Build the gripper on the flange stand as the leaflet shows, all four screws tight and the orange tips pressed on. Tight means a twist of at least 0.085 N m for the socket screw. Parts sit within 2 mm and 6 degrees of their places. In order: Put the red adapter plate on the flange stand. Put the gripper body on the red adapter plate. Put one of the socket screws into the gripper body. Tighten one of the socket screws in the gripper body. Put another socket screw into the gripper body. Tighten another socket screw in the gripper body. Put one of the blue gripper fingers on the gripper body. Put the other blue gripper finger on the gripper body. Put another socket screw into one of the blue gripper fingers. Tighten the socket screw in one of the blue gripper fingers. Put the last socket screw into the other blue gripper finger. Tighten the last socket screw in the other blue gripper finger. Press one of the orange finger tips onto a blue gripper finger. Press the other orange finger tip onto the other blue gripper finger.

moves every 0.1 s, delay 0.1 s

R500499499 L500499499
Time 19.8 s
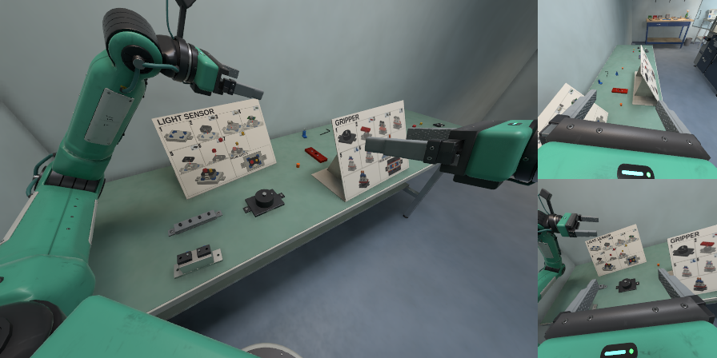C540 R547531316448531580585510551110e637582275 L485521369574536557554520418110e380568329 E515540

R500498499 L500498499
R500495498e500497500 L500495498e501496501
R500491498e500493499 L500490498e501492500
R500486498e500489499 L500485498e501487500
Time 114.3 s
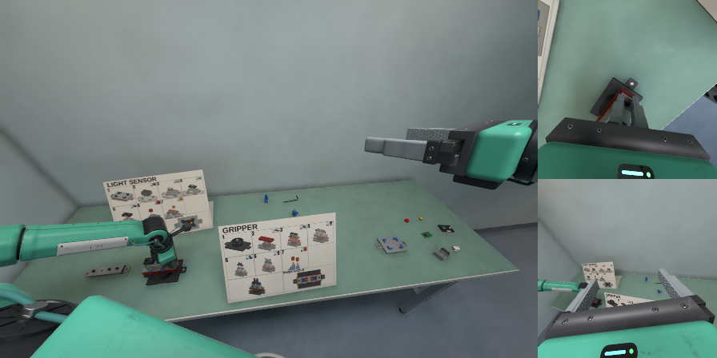C539 R547531316448531580585510551110e637582275 L405676334499600501551501414013e346569284 E515540

L501499495499561500500
L500499495500557500500
L501499497500536500500
L501499498500514500500
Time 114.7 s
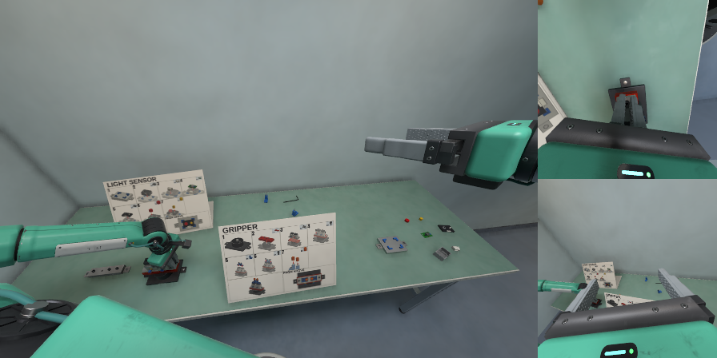C539 R547531316448531580585510551110e638582275 L405676333499600501473501404009e346569283 E515540

hold
L501499499
hold
hold
L501499501500475500514
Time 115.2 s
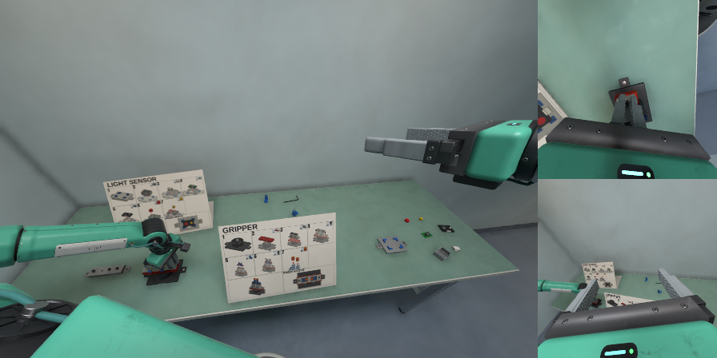C539 R547531316448531580585510551110e638582275 L405676333499600501468500405009e346569283 E515540

L501499502501450500505e503501506
L501499503501439500500
L500499503501443500500
L499500500500463500500
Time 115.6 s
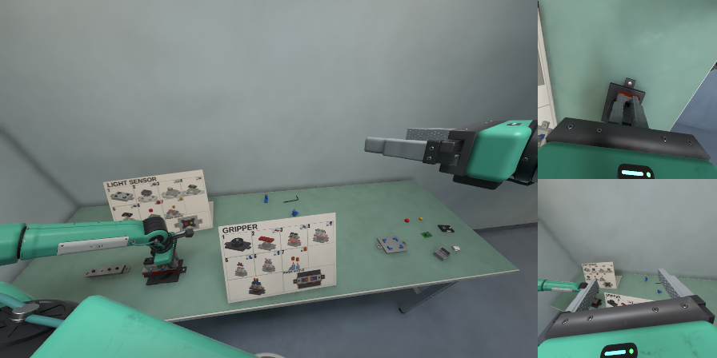C539 R547531316448531580585510551110e637582275 L405676334499600501535501406014e346569284 E515540

hold
hold
hold
L501498497500525500486
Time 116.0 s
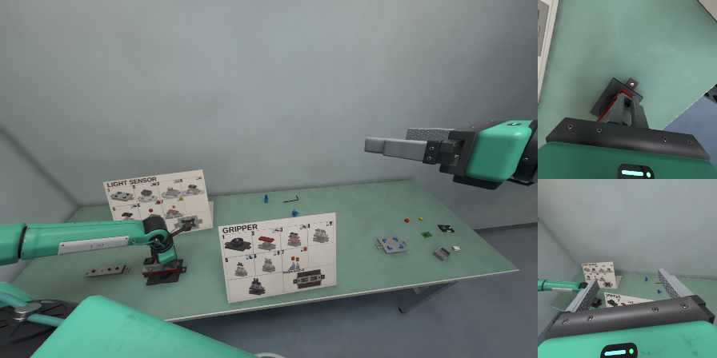C539 R547531316448531580585510551110e638582275 L405676335499600500554501416014e346569285 E515540

L502498496500549500500
L501499495500561500500
L501499496499557500500
L500499497499537500500
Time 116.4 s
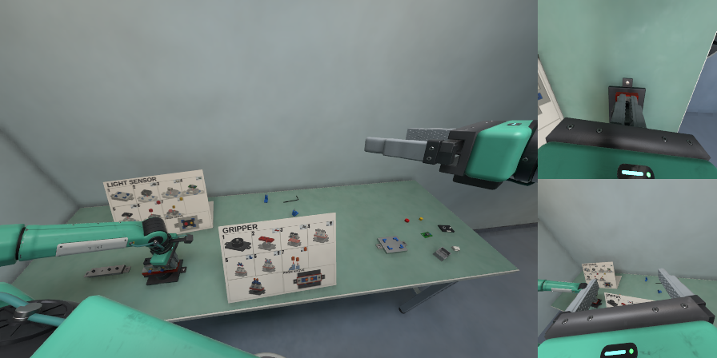C539 R547531316448531580585510551110e638582275 L405676333499600501490501401008e346569284 E515540

L500499498500514500500
hold
hold
L501498500500475500514
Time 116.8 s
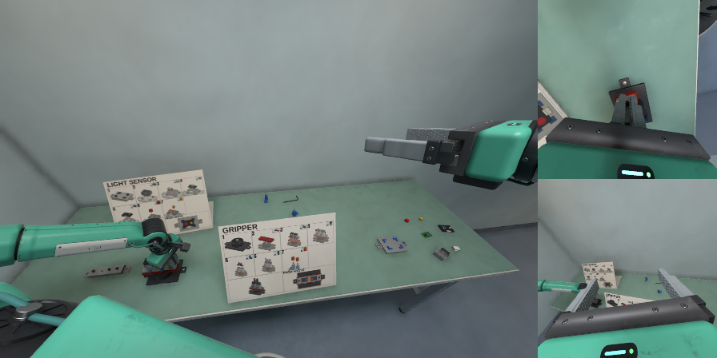C539 R547531316448531580585510551110e637582275 L405676333499600501468501405008e346568284 E515540

L501498502500451500505
L501498503501439500500
L500498502501443501500
L500498500501463501500
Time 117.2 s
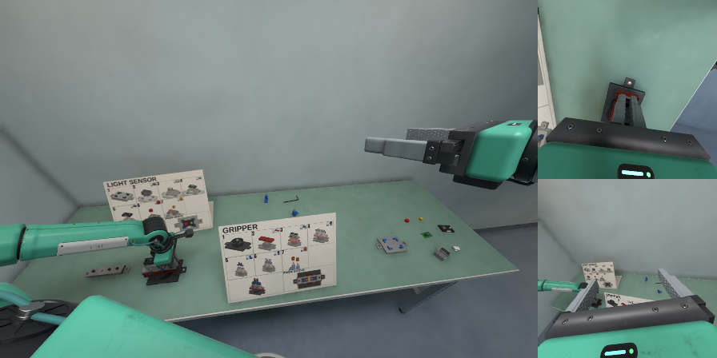C540 R547531316448531580585510551110e638582275 L405676334499600501534501406008e346569284 E515540

L500499499500486500500
L501499499
hold
hold
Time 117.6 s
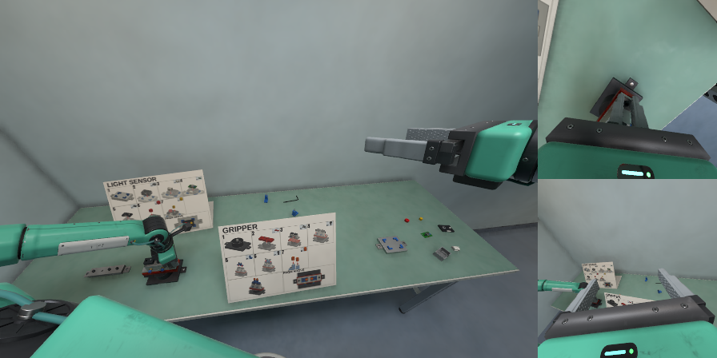C539 R547531316448531580585510551110e637582275 L405676335499600500554501416013e346569284 E515540

hold
L501499497500524500487
L501499496500549500500
L501499495500560500500
L500499496499557500500
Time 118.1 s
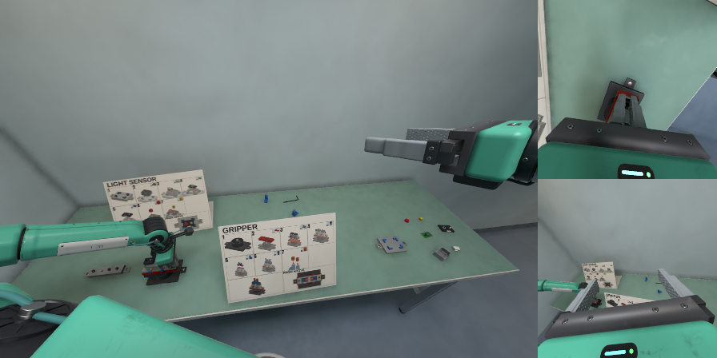C539 R547531316448531580585510551110e638582275 L405676334499600501523501403008e346569284 E515540

L500499497499537500500
L500499498
hold
L500499498500500500500
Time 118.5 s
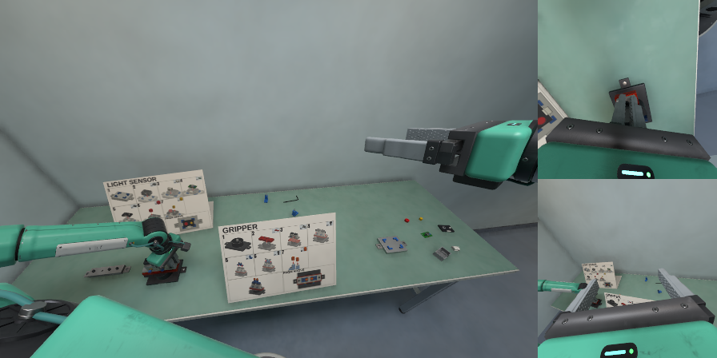C539 R547531316448531580585510551110e638582275 L405676333499600501469500405008e346569284 E515540

hold
L500499499500496500515
L500499500500476500505
L500499502500453500500
L501499502501441500500
